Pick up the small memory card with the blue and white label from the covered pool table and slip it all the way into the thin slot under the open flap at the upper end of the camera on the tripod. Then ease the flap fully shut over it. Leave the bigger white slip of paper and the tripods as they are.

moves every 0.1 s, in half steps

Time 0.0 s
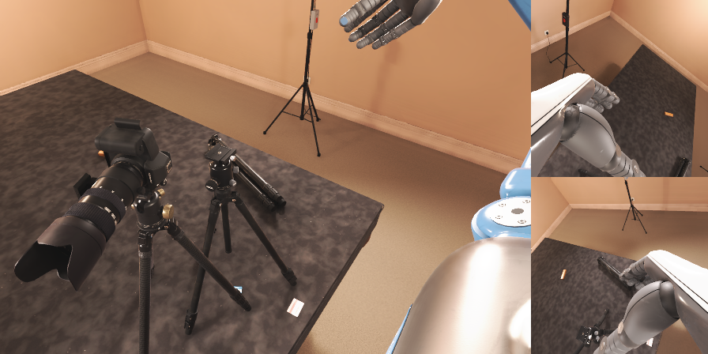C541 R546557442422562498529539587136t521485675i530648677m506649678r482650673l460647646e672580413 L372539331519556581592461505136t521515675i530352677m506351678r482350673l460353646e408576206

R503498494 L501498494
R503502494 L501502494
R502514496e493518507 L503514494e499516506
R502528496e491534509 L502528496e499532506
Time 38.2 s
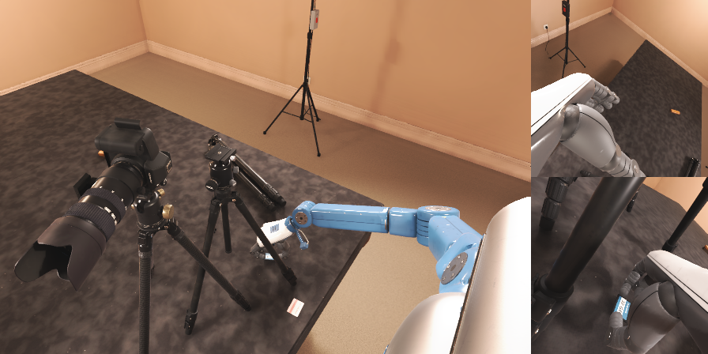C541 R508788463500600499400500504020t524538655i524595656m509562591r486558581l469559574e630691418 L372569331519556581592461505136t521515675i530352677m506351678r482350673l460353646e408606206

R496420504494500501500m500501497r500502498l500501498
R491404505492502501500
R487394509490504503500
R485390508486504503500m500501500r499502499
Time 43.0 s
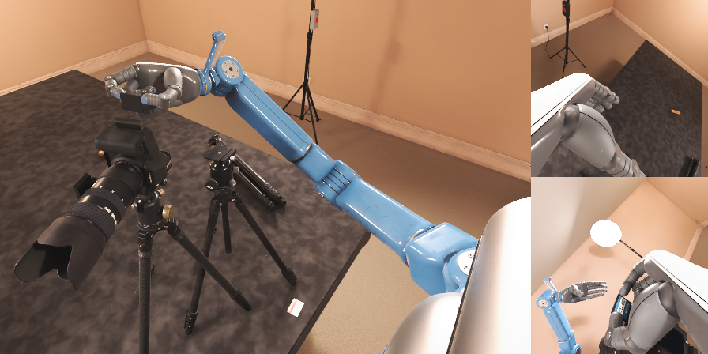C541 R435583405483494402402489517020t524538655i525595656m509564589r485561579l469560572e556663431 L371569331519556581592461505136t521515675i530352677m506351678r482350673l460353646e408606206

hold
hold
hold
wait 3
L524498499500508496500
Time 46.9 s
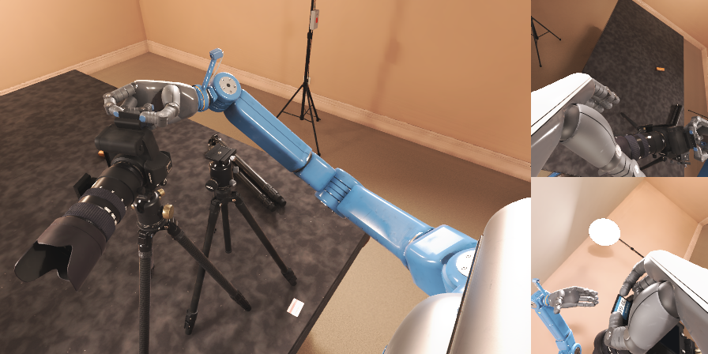C541 R433591401483493402402489518020t524538655i525595656m509564589r485561579l469560572e558669430 L399571330551552569582447479136t521515675i530351677m506351678r482350673l460353646e407609208

R504498498
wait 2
R504498498500502502500
R504500500
R504502500
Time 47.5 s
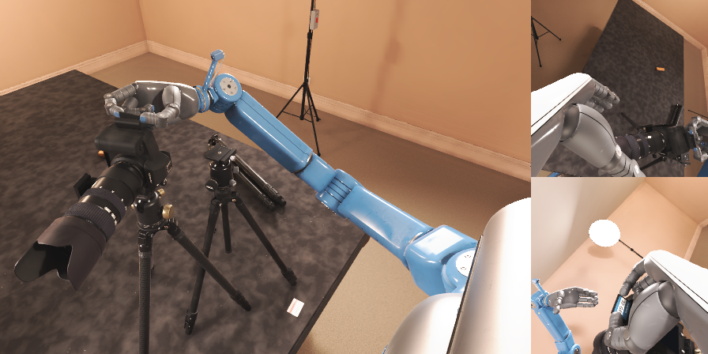C541 R433591401482492402402489518020t524538655i525595656m509564589r485561579l469560572e558670429 L399571330551552568582447479136t521515675i530351677m506351678r482350673l460353646e407609208

hold
R502500498
R502500498
R504502496
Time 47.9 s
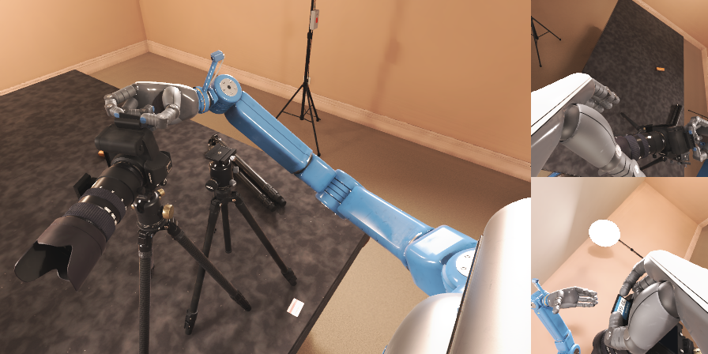C541 R433592401482492402402489518020t524538655i525595656m509564589r485561579l469560572e558670429 L399571331551552569582447479136t521515675i530351677m506351678r482350673l460353646e407609208

R504502496
R506502499
hold
R504502498500500496500
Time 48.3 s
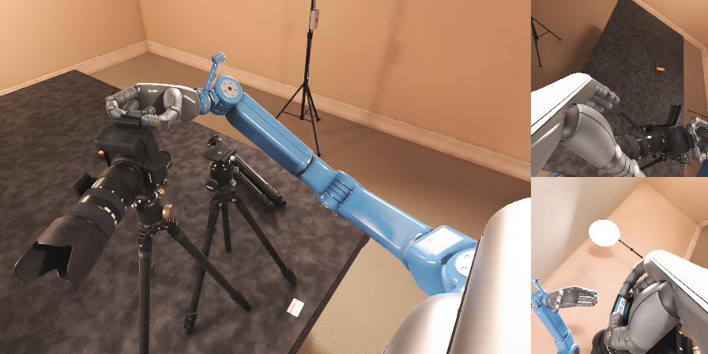C541 R434593401482492402402489519020t524538655i525595656m509564589r485561579l469560572e559671429 L399571330551552568582447479136t521515675i530351677m506351678r482350673l460353646e407609208

R502502498499500492500
R500502498497500486500
R498502498498500484500
R500500498499500490500
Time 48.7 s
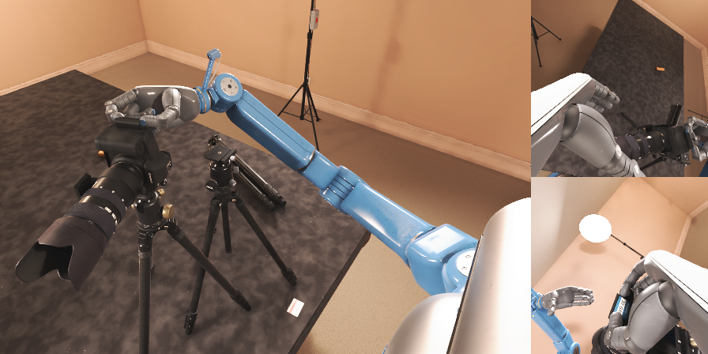C541 R433594401482492402402499518020t524538655i525595656m509564589r485561579l469560572e561668431 L399571331551552569582447479136t521515675i530351677m506351678r482350673l460353646e407609208

R502498498500500496500
hold
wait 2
R504498498
Rt501503499i500497499
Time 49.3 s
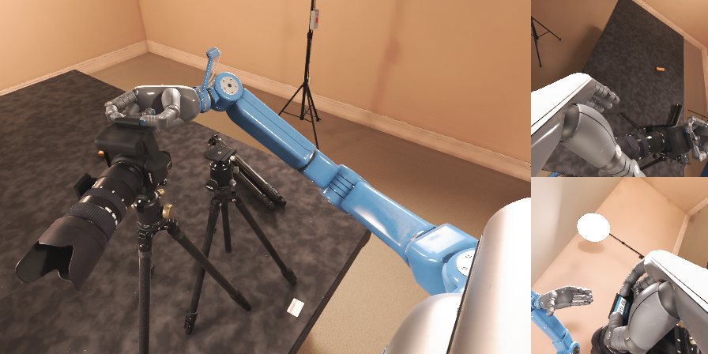C541 R433594401482493402402500518020t524538655i524595656m509564589r485561579l469560572e561667431 L399571331551552568582447479136t521515675i530351677m506351678r482350673l460353646e407609208

Rt500501500i500499500
Rt500499500i500501500
hold
Rt500498500i500502500
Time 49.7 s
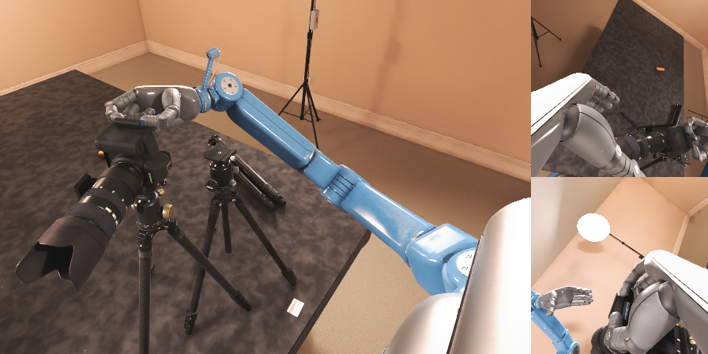C541 R433594401482493402402500518021t524537655i524596656m509564589r485561579l469560572e561667431 L399571331551552569582447479136t521515675i530351677m506351678r482350673l460353646e407609208

Rt499496500i499504500m500499506r500497504l501497503
Rt499496500m500499508r501496505l500498504
Rm500499508r500497510l501497508
Rm500500508l501499505
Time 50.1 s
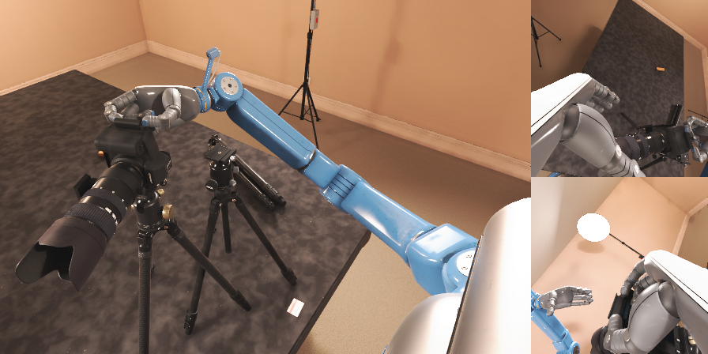C541 R433594401482493402402500518027t524533655i523600656m509563598r486557587l469556578e561667431 L399571331551552568582447479136t521515675i530351677m506351678r482350673l460353646e407609208

Rm500499507r500500506
R504496500502500500500r500500503l501500502
R507490511510500499500r500500503l500500502
R512484519518500498500t500499500i500501500m500500501l500500502
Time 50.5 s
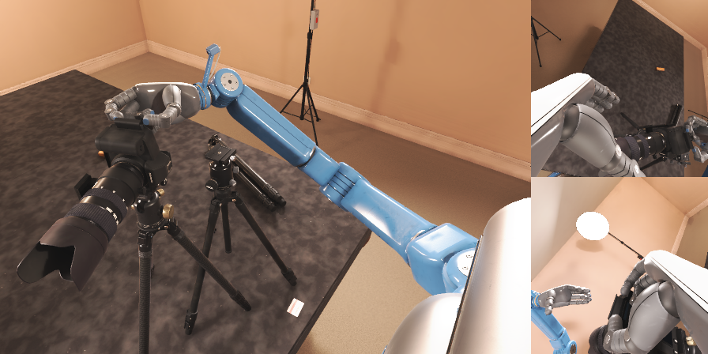C541 R433594402482496402402500518027t523533655i523600656m509562604r486557592l469556581e561665432 L399571330551552569582447479136t521515675i530351677m506351678r482350673l460353646e407609208

R516482520525500495500t499496506i499504506m500500501l500500502
R518482516531500493500t495493512i498507512m500500502r500500501l501500502
R521482510535500494500t496491516i498508516e496432516
R524484503537498494500t500493514i500506514r500500501l501499502e499432514
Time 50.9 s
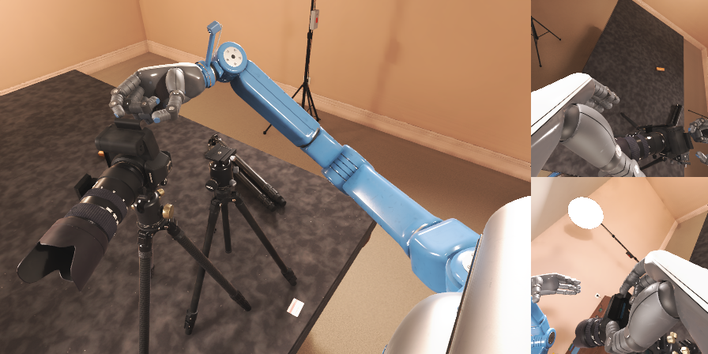C541 R436592406482517403402500518038t520526667i521608669m509562605r486557593l470556583e561653436 L399571331551552569582447479136t521515675i530351677m506351678r482350673l460353646e407609208

R524484499537500494500t503491510i501504508
R523484496537500494500i500506504
R521486494537498494500t500496502
R523488494535498494500t502499500
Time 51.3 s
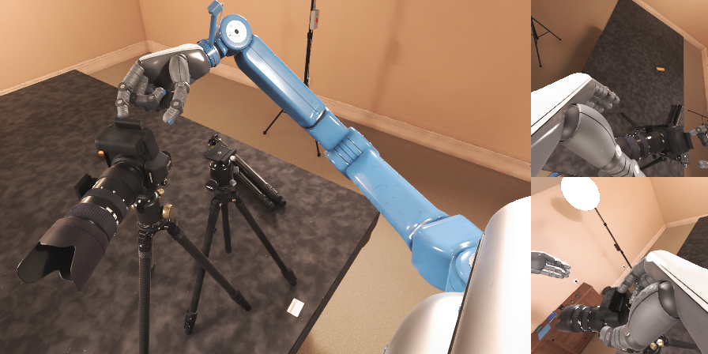C541 R441590406485546413401500517050t522517677i521616678m509562606r486557594l470555585e562640438 L399571331551552569582447479136t521515675i530351677m506351678r482350673l460353646e407609208

R521488496533500493500t503499500
R519488496529500495500t499500500
R517490494524500497500t497500500
R513494493518498498500
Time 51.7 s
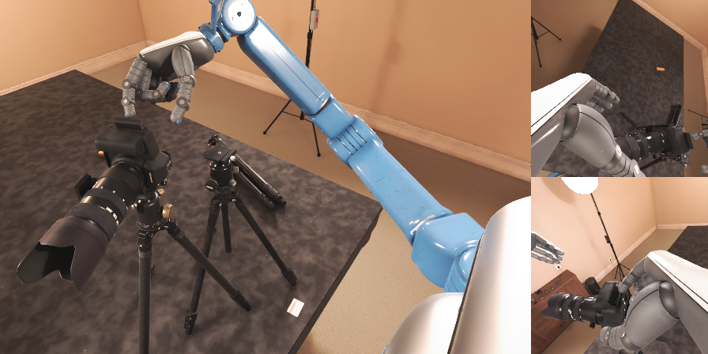C541 R445590406486563424402500517051t522517677i521616678m509562606r486557594l470555585e563631439 L399571331551552568582447479136t521515675i530351677m506351678r482350673l460353646e407609208

R509496495510498499500
R502496498
hold
R502498498
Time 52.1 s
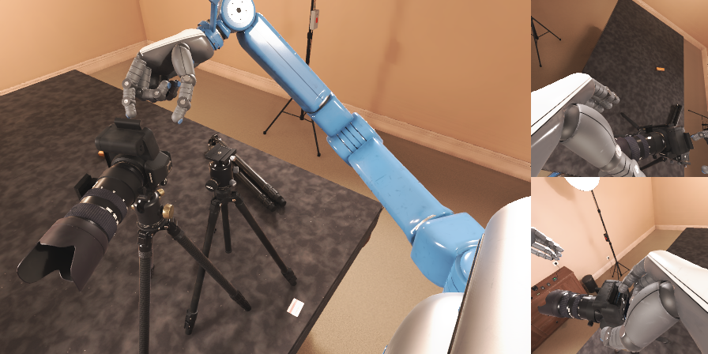C541 R445590406487565425401500517051t521517677i521616678m509562606r486557594l470555585e563630439 L399571331551552568582447479136t521515675i530351677m506351678r482350673l460353646e407609208

hold
R505500494
R503504490
R501506490500502498500
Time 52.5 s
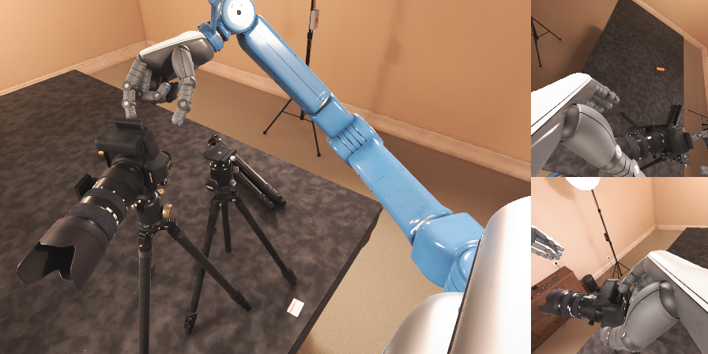C541 R445591405487565425401500517051t521517677i521616678m509562606r486557594l470555585e563630439 L399571331551552568582447479136t521515675i530351677m506351678r482350673l460353646e407609208

R501504490
R501502490500500500500
R501504492
R501504494
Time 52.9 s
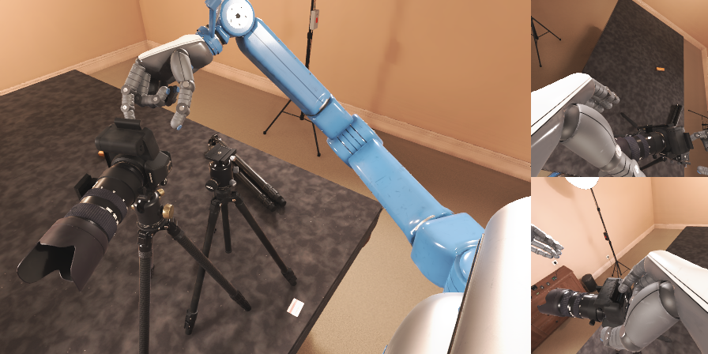C541 R445592404487565425401500517051t521517677i521616678m509562606r486557594l470555585e563631439 L399571331551552568582447479136t521515675i530351677m506351678r482350673l460353646e407609208

R503502494
R505502494
R504502496
R502502498
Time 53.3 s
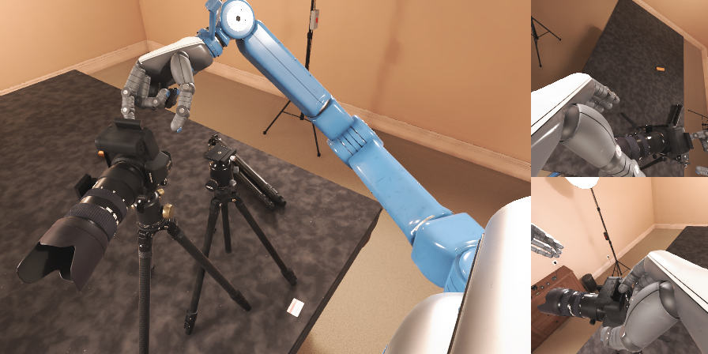C541 R445593403487565425401500517051t521517677i521616678m509562606r486557594l470555585e563632439 L399571331551552568582447479136t521515675i530351677m506351678r482350673l460353646e407609208

R502502498
R502502498
R504502498
R504496498
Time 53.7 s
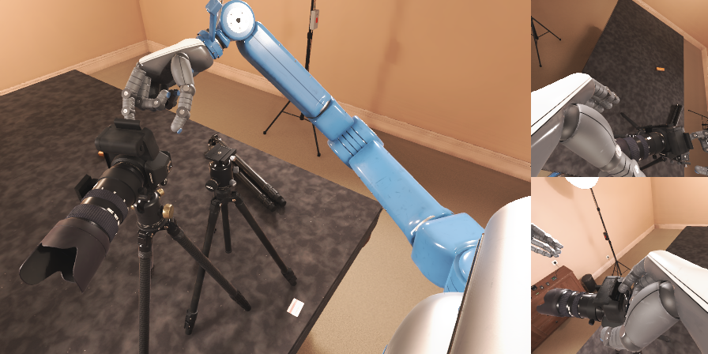C541 R445594403487565425402500517051t521517677i521616678m509562606r486557594l470555585e564632439 L399571331551552568582447479136t521515675i530351677m506351678r482350673l460353646e407609208

hold
hold
hold
R502498498
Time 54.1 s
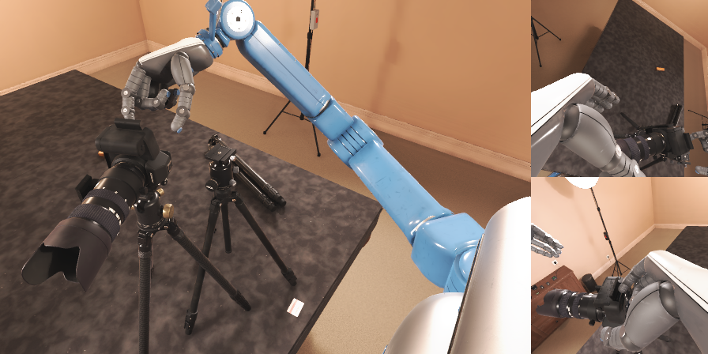C541 R445593403487565425401500517051t521517677i521616678m509562606r486557594l470555585e563632439 L399571330551552569582447479136t521515675i530351677m506351678r482350673l460353646e407609208

hold
hold
hold
R504492504
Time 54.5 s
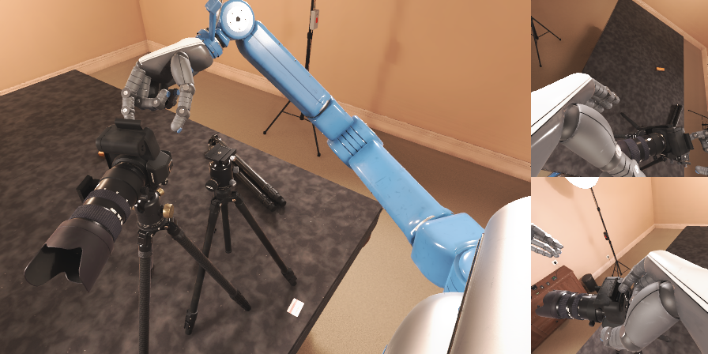C541 R445593403487565425401500517051t521517677i521616678m509562606r486557594l470555585e563632439 L399571331551552568582447479136t521515675i530351677m506351678r482350673l460353646e407609208

R505484509
R505476509
R502472502
R499470488502500502500
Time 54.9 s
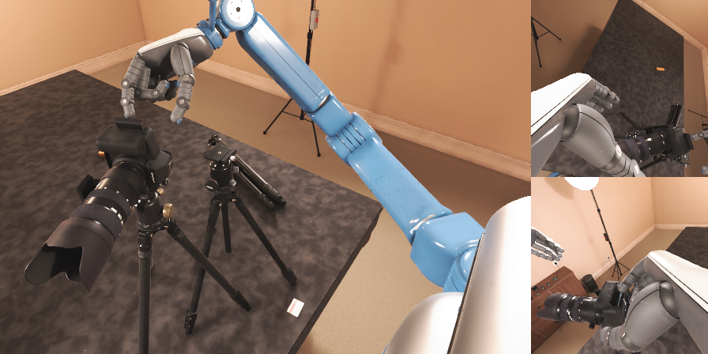C541 R445589405487565425401500517051t521517677i521616678m509562606r486557594l470555585e562629439 L399571331551552568582447479136t521515675i530351677m506351678r482350673l460353646e407609208

R499472474
R498482464
R496494459500500500500
R498504466
